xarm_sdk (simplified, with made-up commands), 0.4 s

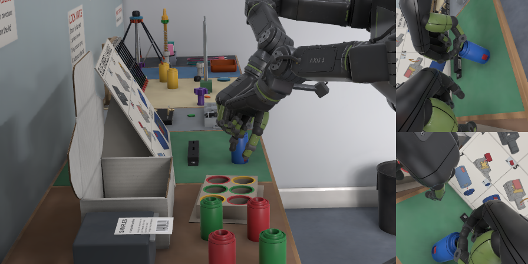R 442 72 64, 1 3 -100, 94 35 2, 0, tips 18 41 104, 20 52 105, 7 44 68, -10 40 59, -21 39 54. L 439 194 69, 32 15 -93, -42 91 0, 26, tips 15 -18 124, 16 -75 126, 6 -43 74, -10 -41 66, -21 -39 59. Base. Camera 504 1505 486, 2 -96 -28, -100 -1 -2
right.set_servo_cartesian([442.3, 71.6, 64.5, 178.7, -1.3, 110.7])
right.set_gripper_position(0)
right.move_thumb(17.6, 40.9, 104.1)
right.move_index(19.5, 51.7, 105.0)
right.move_middle(6.7, 43.8, 67.6)
right.move_ring(-9.8, 40.1, 59.4)
right.move_little(-21.1, 39.5, 54.0)
left.set_servo_cartesian([438.8, 194.0, 69.5, 179.9, 20.9, -155.1])
left.set_gripper_position(230)
left.move_thumb(15.3, -18.4, 124.3)
left.move_index(15.6, -75.4, 125.6)
left.move_middle(6.4, -43.3, 74.3)
left.move_ring(-10.1, -40.8, 65.6)
left.move_little(-21.3, -39.4, 59.4)
base.move(0.0, 0.0, 0.0)

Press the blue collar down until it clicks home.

right.set_servo_cartesian([442.1, 70.8, 66.4, 179.0, -1.0, 110.7])
right.move_thumb(18.5, 46.7, 101.5)
right.move_index(20.5, 47.4, 103.6)
right.move_middle(6.7, 43.9, 63.6)
right.move_ring(-9.9, 41.5, 56.7)
right.move_little(-21.1, 40.4, 51.6)
left.set_servo_cartesian([439.2, 194.1, 69.1, 179.9, 20.8, -155.1])
left.set_gripper_position(228)
left.move_thumb(15.3, -18.5, 124.3)
left.move_index(15.6, -76.0, 125.6)
left.move_middle(6.4, -43.3, 74.5)
left.move_little(-21.0, -39.4, 59.5)
base.move(-0.1, -0.1, 0.0)
